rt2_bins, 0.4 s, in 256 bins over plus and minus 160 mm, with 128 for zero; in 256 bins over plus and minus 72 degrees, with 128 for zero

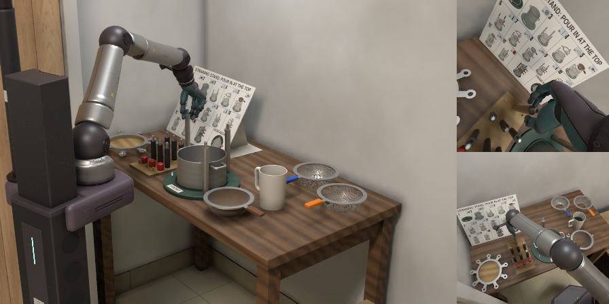R 682 152 173, -26 3 -96, 96 -10 -26, 24, tips 15 27 124, 24 66 125, 6 66 125, -10 40 66, -21 39 59. Base. Camera -1103 -1334 937, 75 55 -36, 59 -81 1

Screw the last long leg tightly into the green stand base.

0 128 128 128 128 128 128 219 128 131 128 128 122 128 127 121 128 128 128 128 128 128 128 128 128 128
